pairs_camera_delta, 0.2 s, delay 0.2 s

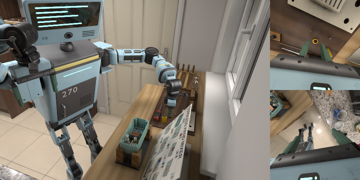R -340 19 642, -2 87 50, -66 37 -66, 110. L 226 149 1180, -2 86 51, -18 49 -85, 38. Base. Camera 760, 2 -87 -50

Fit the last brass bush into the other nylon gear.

R: position x=+0 y=+0 z=+0 | L: position x=+4 y=+6 z=+2 rotation rx=+0.0 ry=+0.1 rz=-0.1
